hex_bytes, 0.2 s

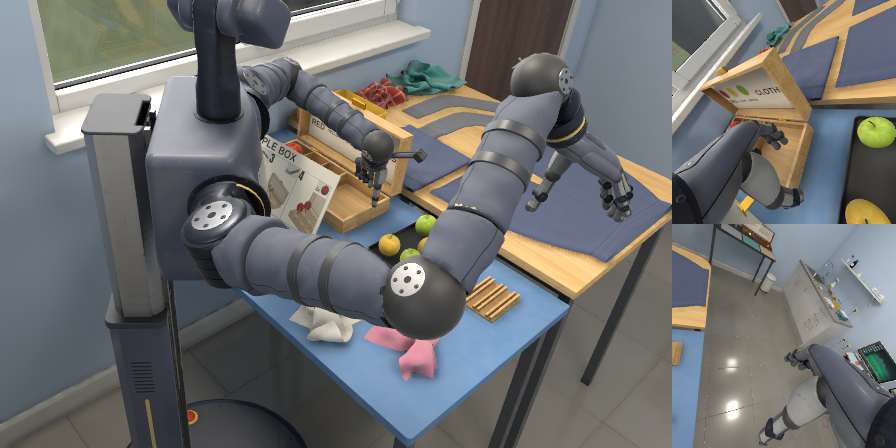R 381 525 777, 0 100 0, 100 0 9, 96, tips 15 -12 123, 21 106 124, 4 106 125, -13 107 122, -28 104 102. L 164 936 1389, 0 100 0, -2 0 -100, 68, tips 15 -5 124, 24 -88 125, 6 -88 126, -10 -40 66, -21 -39 60. Base. Camera 1061, 4 60 80, 100 -7 0

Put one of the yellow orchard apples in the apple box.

8008008008008008000008008008008008008008008008008008008008008008008EB9B7853800800800498800800800800800800800800800800800800800800800800800800
